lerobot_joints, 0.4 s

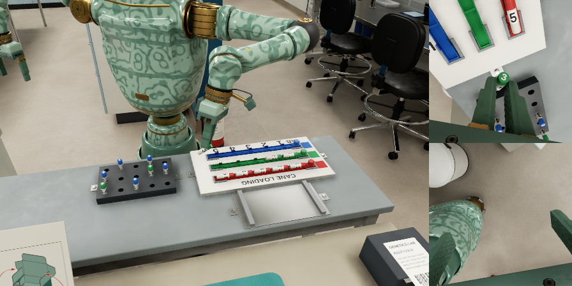R joints 14 124 -26 130 -91 64 -172, 320 -431 966, 0 0 -100, 0 -100 0, 110. L joints 111 89 -105 123 110 -83 -29, 423 388 953, 26 -13 -96, 96 6 26, 11. Torso joints 290. Base. Camera 1077 692 1457, -75 -32 -57, -39 92 0
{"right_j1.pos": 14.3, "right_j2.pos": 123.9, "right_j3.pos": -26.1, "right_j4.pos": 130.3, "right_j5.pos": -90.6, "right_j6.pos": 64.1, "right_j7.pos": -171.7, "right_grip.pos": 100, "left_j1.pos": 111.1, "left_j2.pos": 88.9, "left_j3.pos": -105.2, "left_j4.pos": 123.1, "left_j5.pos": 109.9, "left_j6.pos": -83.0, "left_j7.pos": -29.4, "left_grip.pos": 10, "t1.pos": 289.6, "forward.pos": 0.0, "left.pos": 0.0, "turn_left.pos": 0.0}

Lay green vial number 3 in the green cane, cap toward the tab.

{"right_j1.pos": 14.0, "right_j2.pos": 123.9, "right_j3.pos": -26.0, "right_j4.pos": 130.3, "right_j5.pos": -90.7, "right_j6.pos": 64.0, "right_j7.pos": -171.5, "right_grip.pos": 100, "left_j1.pos": 112.6, "left_j2.pos": 104.5, "left_j3.pos": -107.9, "left_j4.pos": 115.1, "left_j5.pos": 123.9, "left_j6.pos": -79.3, "left_j7.pos": -44.5, "left_grip.pos": 0, "t1.pos": 290.3, "forward.pos": 0.0, "left.pos": 0.0, "turn_left.pos": 0.0}
